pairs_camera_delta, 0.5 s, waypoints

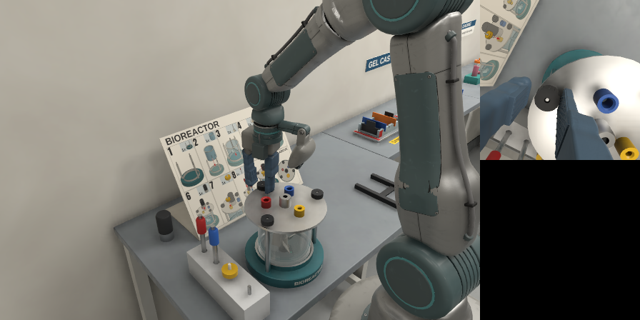R 69 65 916, 4 87 49, 83 24 -50, 36. Base. Camera 698, -4 -87 -49

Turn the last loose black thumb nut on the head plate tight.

position x=+1 y=-7 z=+11 rotation rx=-2.0 ry=-42.3 rz=-24.1 | base forward=+0 left=+0 turn_left=+0.0
